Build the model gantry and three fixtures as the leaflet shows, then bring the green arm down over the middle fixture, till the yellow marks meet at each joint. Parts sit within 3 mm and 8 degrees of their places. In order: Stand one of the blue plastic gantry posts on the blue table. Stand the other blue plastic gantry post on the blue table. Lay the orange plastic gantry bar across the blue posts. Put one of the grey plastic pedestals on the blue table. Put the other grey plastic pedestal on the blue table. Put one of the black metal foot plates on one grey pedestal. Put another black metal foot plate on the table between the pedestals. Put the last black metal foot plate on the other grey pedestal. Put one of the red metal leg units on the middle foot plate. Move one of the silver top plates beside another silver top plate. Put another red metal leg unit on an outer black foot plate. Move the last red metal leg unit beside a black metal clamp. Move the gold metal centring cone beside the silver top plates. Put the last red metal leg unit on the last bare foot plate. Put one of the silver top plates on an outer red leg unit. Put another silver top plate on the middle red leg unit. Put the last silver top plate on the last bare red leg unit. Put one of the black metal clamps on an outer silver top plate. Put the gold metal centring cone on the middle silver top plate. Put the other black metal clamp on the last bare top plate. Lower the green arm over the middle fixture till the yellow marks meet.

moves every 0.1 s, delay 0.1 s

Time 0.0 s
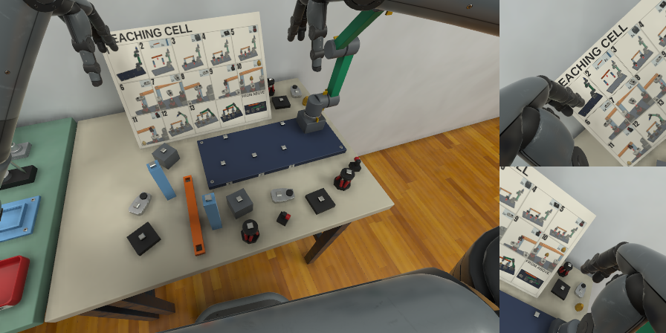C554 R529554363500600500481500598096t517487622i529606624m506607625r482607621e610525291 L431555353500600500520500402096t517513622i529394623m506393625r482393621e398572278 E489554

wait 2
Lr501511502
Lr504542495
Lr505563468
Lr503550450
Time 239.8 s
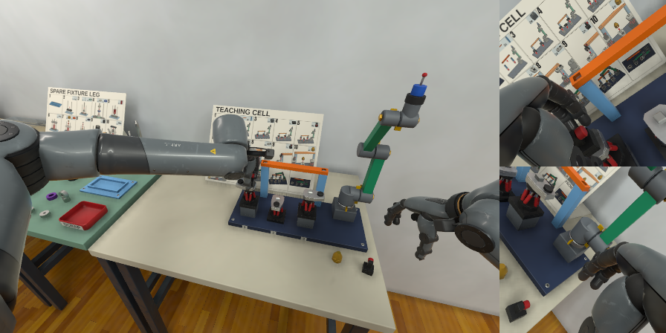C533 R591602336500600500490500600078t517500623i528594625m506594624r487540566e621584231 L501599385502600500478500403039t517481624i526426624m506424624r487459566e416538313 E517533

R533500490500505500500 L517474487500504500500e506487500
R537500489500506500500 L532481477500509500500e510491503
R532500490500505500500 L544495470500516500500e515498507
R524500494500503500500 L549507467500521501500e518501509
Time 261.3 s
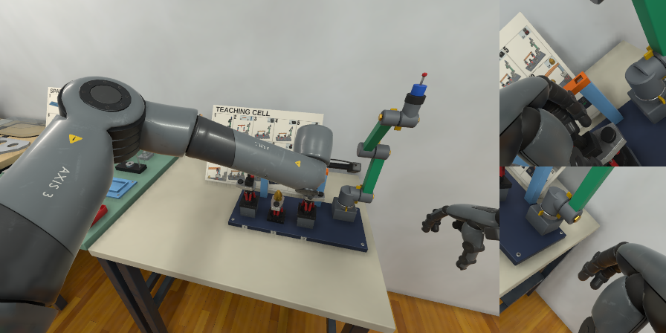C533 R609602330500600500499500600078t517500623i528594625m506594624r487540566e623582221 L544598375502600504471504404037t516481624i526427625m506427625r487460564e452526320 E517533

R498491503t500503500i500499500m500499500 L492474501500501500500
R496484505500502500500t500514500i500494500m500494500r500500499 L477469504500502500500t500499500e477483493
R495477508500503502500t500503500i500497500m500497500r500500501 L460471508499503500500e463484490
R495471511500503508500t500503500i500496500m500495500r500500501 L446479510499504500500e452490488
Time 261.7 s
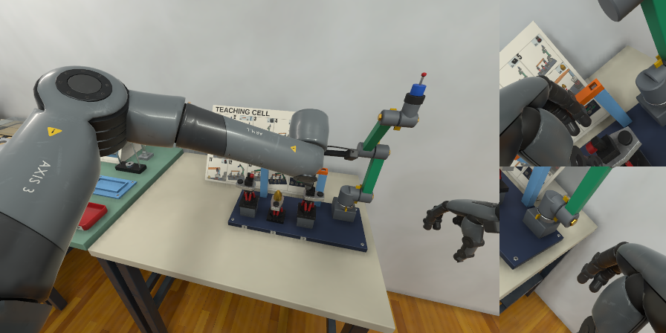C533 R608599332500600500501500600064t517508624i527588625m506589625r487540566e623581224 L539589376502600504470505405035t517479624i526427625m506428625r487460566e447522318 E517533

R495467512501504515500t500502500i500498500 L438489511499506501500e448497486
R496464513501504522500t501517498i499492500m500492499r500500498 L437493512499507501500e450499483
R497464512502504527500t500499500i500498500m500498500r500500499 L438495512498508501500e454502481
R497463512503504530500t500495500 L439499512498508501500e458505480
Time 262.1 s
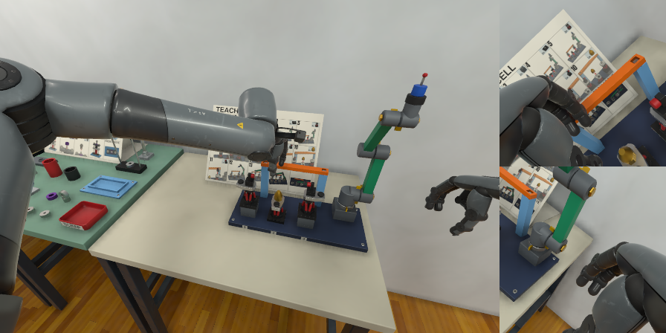C533 R606585337479598501507500600049t517517623i527582625m506582624r487540567e624579231 L515583381502600503462504407034t517479624i526427625m506428625r487460566e426520311 E517533

R497463512503504530500i500502500r500500501 L440508511499508501500e463507480
R496462513504504529500 L443521511499507501500
R495462513504504529500 L447531510499506500500
R495464513504503529500 L455536509499505500500
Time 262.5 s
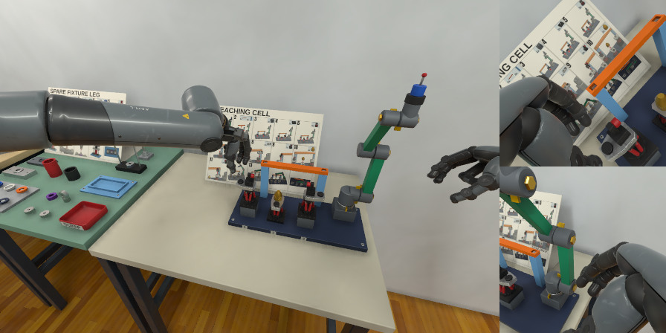C533 R603568342439579508513500599053t517512623i527582625m506582625r487540567e621580239 L489586386501600502452502412034t517479624i526427625m506428625r487460566e409523303 E517533

R496464513505503529500 L464534507499505501500
R495463512505504529500 L474527505
R495464512505503526500 L483518503500501500500
R494462512504503519500 L491508501
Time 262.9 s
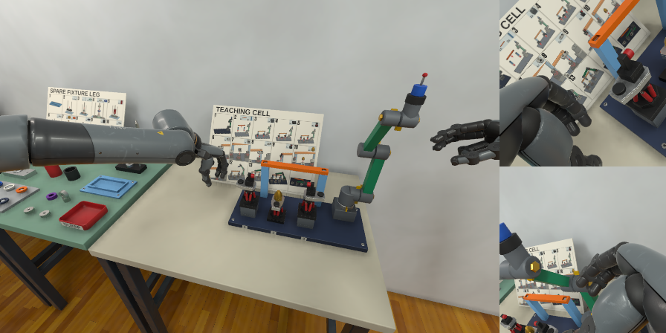C533 R600551348412545516518500598054t517512623i527582625m506582625r487540567e617583246 L472600388500600500446500416034t517479624i526427625m506428625r487460566e403528300 E517533

R493461512503503512500
R492464511501503506500
R493470509
R496476506500502500500
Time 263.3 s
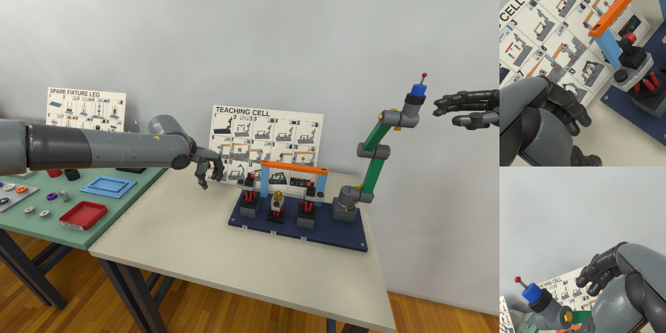C533 R597534354406526521522500598054t517512623i527582625m506582625r487540567e615580252 L470602389500600500446501416034t517479624i526427625m506428625r487460566e402529300 E517533

R497484504
R498492502
hold
hold
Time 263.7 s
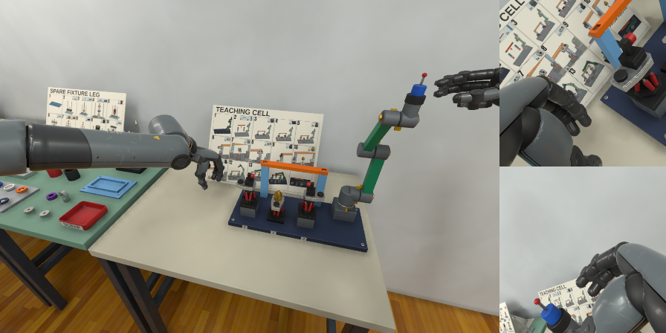C533 R595527356406526522523500597054t517512623i527582625m506582625r487540567e615575256 L470602389500600500446500416034t517479624i526427625m506428625r487460566e402529300 E517533

R492503501t500502500i500499500m500499500
R484505502t500504500
R480506503t500512499i500495499m500495499r500500498 L500500500
R480506504t500503500i500499500m500499500r500501500
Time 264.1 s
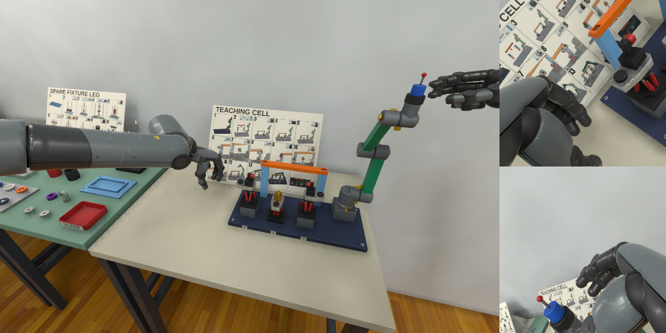C533 R592528356406526523523500597051t517513623i527581625m506581625r487540567e614577256 L470602389500600500446500416034t517479624i526427625m506428625r487460566e402529300 E517533

R482505504t500498500i500499500m500499500r500500501
R485504503r500500501
R491502502
hold
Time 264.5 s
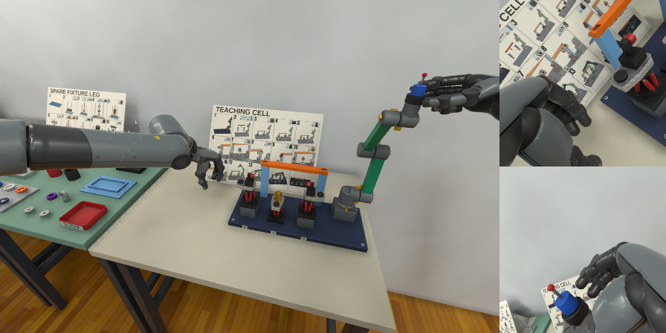C533 R584530358406526523523500597047t517516623i527579625m506579624r487540567e613579256 L470602389500600500446500416034t517479624i526427625m506428625r487460566e402529300 E517533

hold
hold
Rt500505500i500495500m500495500
hold
Rt500505500i500495500m500495500
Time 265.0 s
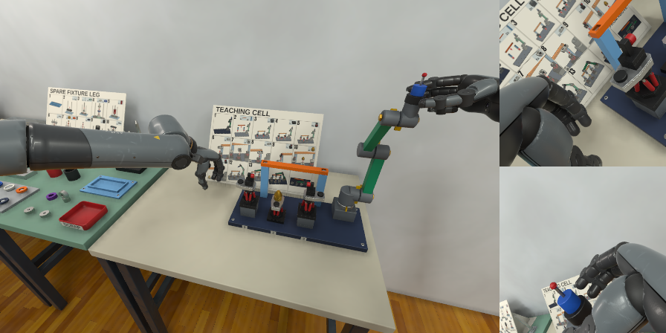C533 R583530358406526523523500597046t517516623i526578625m506578624r487540567e613579256 L470602389500600500446500416034t517479624i526427625m506428625r487460566e402529300 E517533

Rt500504500i500495500m500495500
Rt500503500i500495500m500496500
Rt500503500i500495500m500495500
Rt500503500i500495500m500496500
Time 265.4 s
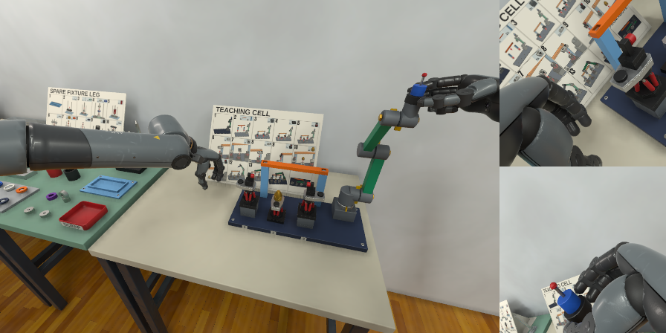C533 R583530358406526523523500597033t517521623i526571625m506571624r487540567e613579256 L470602389500600500446500416034t517479624i526427625m506428625r487460566e402529300 E517533

Rt500504500i500495500m500496500
Ri500500499m500501500
Rt500499500i500498500m500499500
Rt501513497i499491498m500493498r500500498
Rt503527492i499484496m500486495r500500497
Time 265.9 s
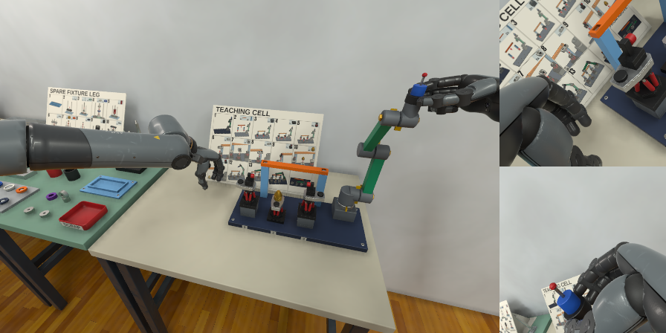C533 R583530358406526523523500597029t517524624i526569625m506569625r487540567e613579256 L470602389500600500446500416034t517479624i526427625m506428625r487460566e402529300 E517533

Rt504536485i498479493m500482492r500500497
Rr500500497
Rt505536485i498479493m500482492r500500497
Rm500481492r500500497
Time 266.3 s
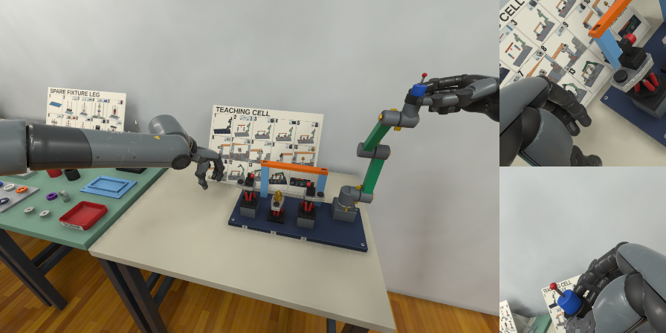C533 R583530358406526523524500597023t516527623i525567625m506567624r487540563e613579256 L470602389500600500446500416034t517479624i526427625m506428625r487460566e402529300 E517533

Rr500500497
hold
Rr500501497
R497500499500503500500
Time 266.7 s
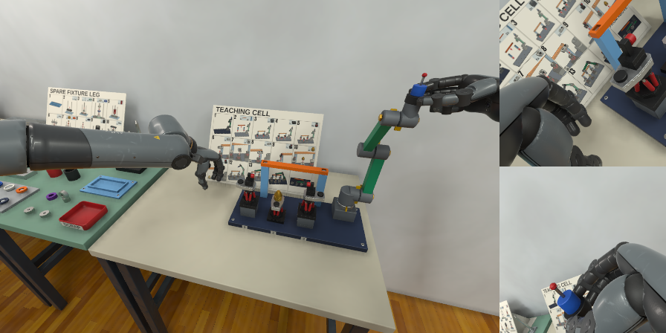C533 R583530358406526523524500597023t516527623i525567625m506566624r487540560e613579256 L470602389500600500446500416034t517479624i526427625m506428625r487460566e402529300 E517533

R493500497500508500500
R487501496500513500500r500501499
R482501496499518500500
R478501497499522500500
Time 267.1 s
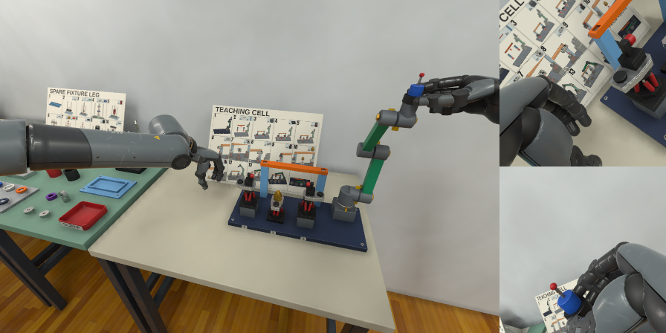C533 R581530358409526533534500594023t516527623i525567625m506567625r487542557e614582253 L470602389500600500446500416034t517479624i526427625m506428625r487460566e402529300 E517533

R475501498500524500500
R474501500500524500500
R474501503500525500500
R474501506500525500500
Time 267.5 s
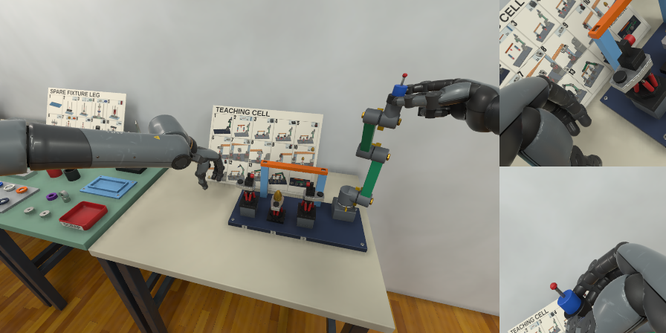C533 R573530358425526561563500577023t516527623i525566625m506567625r487542557e614585251 L470602389500600500446500416034t517479624i526427625m506428625r487460566e402529300 E517533

R474501508500525500500
R475501511500525500500
R477501513500525500500e477485537
R478501514500525500500e474480538
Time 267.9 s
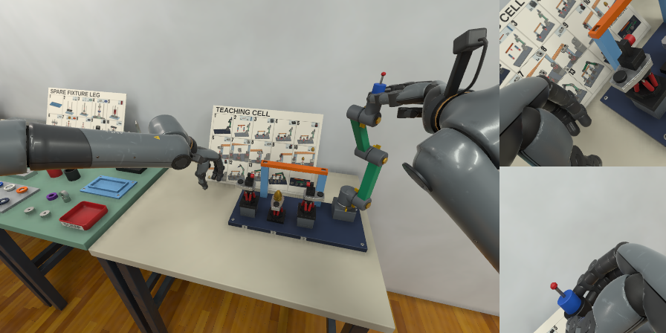C533 R564530360453526584587500549023t516527623i525566625m506566625r487542557e606584263 L470602389500600500446501416034t517479624i526427625m506428625r487460566e402529300 E517533

R479501516500525500500
R480502518500525497500
R481502519500524493500
R482501517500520488500
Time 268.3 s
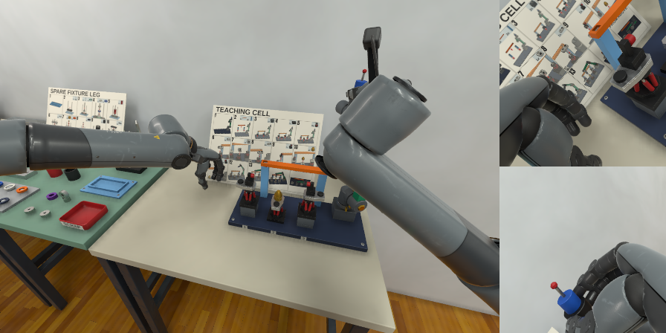C533 R557530366488526596599498513023t517527623i525566625m506566625r487542557e594575278 L470602389500600500446501416034t517479624i526427625m506428625r487460566e402529300 E517533

R483502515499516483500e478475518
R484503512498511479500
R486503508498506476500
R488505505497502475500
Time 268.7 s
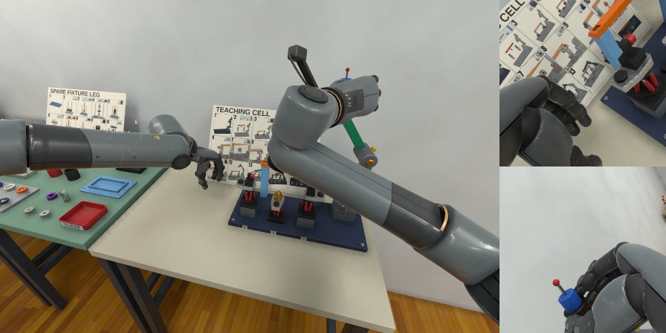C533 R551530372518525595596475489021t518528623i525565625m506566625r487542557e584566286 L470602389500600500446501416034t517479624i526427625m506428625r487460566e402529300 E517533

R490506504496500475500
R491507503496500475500e510489497
R492507503496500475500
R493508503496500475500
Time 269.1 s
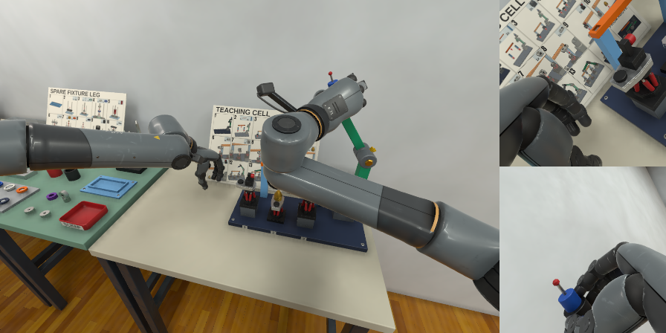C533 R547532373529520594580441488021t518528623i525565625m506566625r487542557e586561286 L470602389500600500446501416034t517479624i526427625m506428625r487460566e402529300 E517533

R494509503496500476500
R495510503496500475500e511491495
R496511503496500475500e511489495
R498512502496500475500e512489494
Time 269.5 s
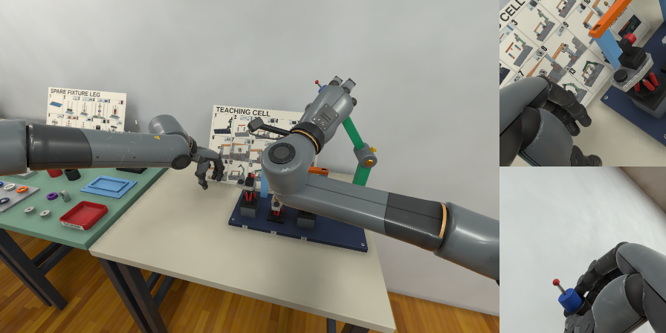C533 R544534373535513593553416492021t518528623i525565625m506566625r487542557e589558285 L470602389501600500446501416034t517479624i526427625m506428625r487460566e403529300 E517533

R499512502496500475500t502534486m500481491e512488494
R500513502496500475500e512488494
R501513502496500476500e512489493
R503512502496500476500e511488492
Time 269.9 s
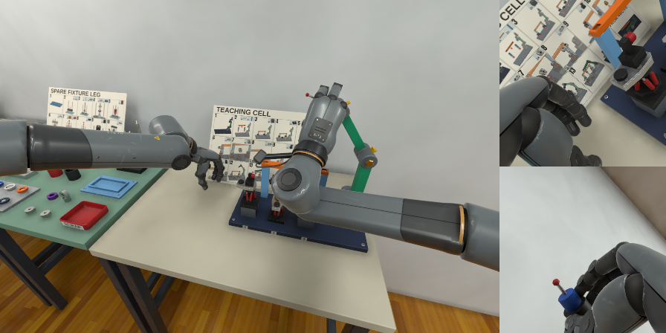C533 R542538374538504592519402497021t518528623i525565625m506566625r487542557e594552282 L470603389501600500446501416034t517479624i526427625m506428625r487460566e403529300 E517533

R505512502496501475500e513486491
R504513502496501475500e512486491
R503514502496501475500e509486492
R498516503496500475500e506487494 Le502497500
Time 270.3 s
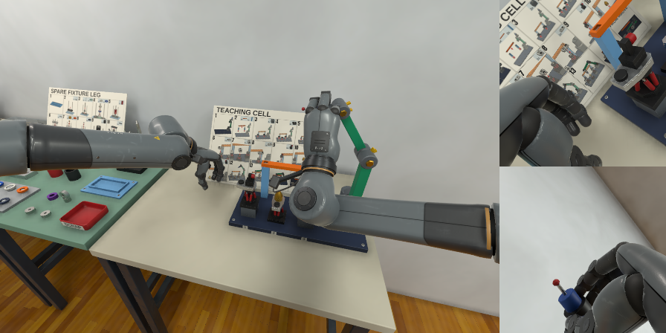C533 R541543374538495592482402502021t518528623i525565625m506567625r487542557e599547279 L470603389501600500446501416034t517479624i526427625m506428625r487460566e403529300 E517533

R492518503496500475500e502488497
R486522503496500476500
R481525504496500476500
R476528504496500475500 L498501500
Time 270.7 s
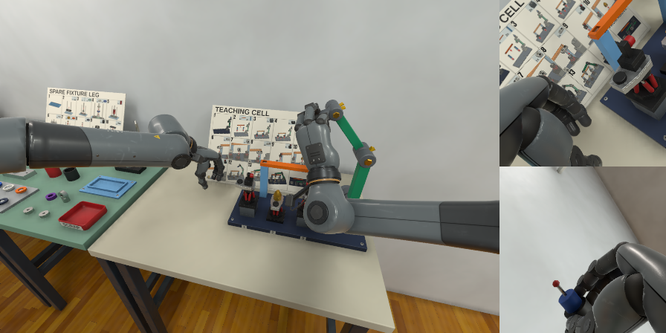C533 R538549374535486593448415507021t517528623i525565625m506567625r487542557e599542278 L470602389500600500446501416034t517479624i526427625m506428625r487460566e403528300 E517533

R474530504496500475500e488495508
R476531503496499477500e486495509 L499500500
R479531503497499479500e487498508
R484527502497500483500e489502507
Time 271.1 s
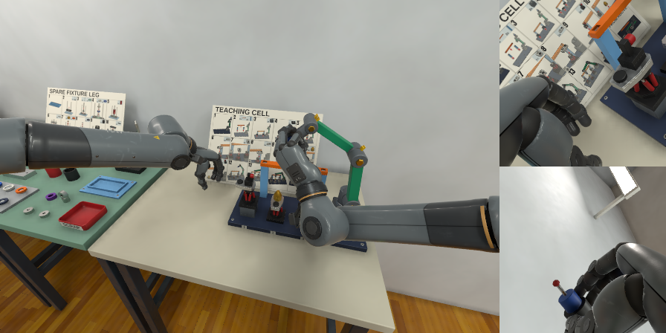C533 R528562376529479593421439510021t517528623i525565625m506566625r487542557e594541281 L470603389500600500446500416034t517479624i526427625m506428625r487460566e403528300 E517533

R489520501498500488500e493500504
R495512500498500493500 L501499500
R498505500499500497500
hold
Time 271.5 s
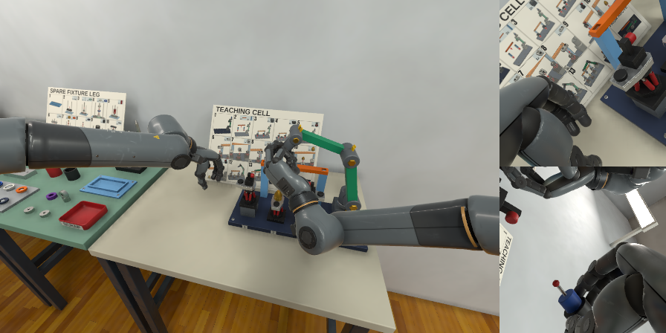C533 R523571377525477594411455512021t517528623i525565625m506566625r487542557e591541283 L470602389500600500446500416034t517479624i526427625m506428625r487460566e403528300 E517533

hold
R499506500499500495500
R498512500498500489500
R497517500498500484500
